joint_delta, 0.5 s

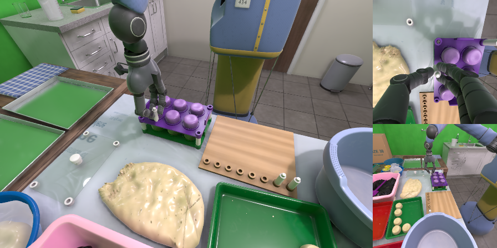R joints 122 39 -127 106 -69 22 -20, 745 -270 145, -6 2 -100, -99 14 6, 4, tips 0 -13 176, 15 13 178, -15 14 178. Torso joints 563. Camera 1119 -44 520, -66 -20 -72, -27 96 -2

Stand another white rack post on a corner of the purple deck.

R529555474508475499442496t500503499i500497499m500497499
